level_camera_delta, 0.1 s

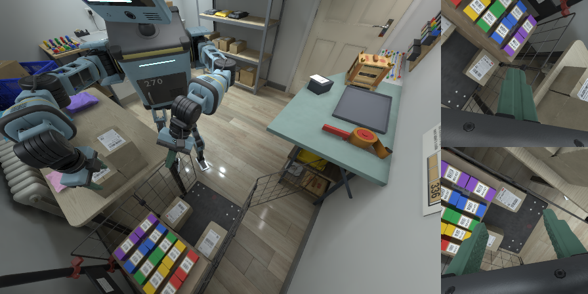R -425 476 263, -9 98 18, -14 -20 97, 66. L -192 464 307, -41 83 -39, -91 -38 14, 0. Base. Camera 1490, -1 77 64, 100 2 0

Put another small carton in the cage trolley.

R500500501 L500500501500500500501 B470468442
